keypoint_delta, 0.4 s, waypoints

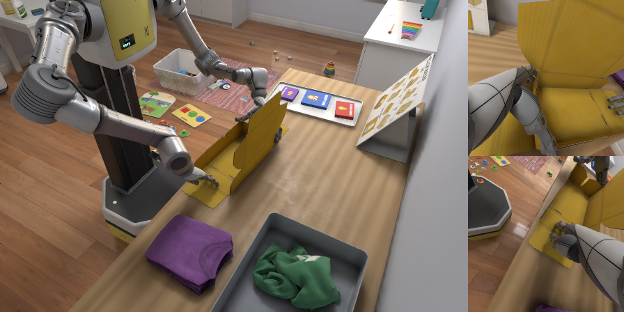R -154 848 710, -18 95 -25, 58 31 75, 40, tips 30 104 101, 29 154 104, 6 166 109, -19 156 105. L 79 820 1013, -50 66 -56, -84 -23 49, 104, tips 6 40 114, 25 -143 111, 6 -142 112, -12 -144 108. Base. Camera 1633, 0 68 73, 100 0 0

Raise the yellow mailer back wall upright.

R503512503497497499490498491t500500500i500500500m498499503r500500500 L500505500501501499502498498t500498502i500502502m500500500 B500500500
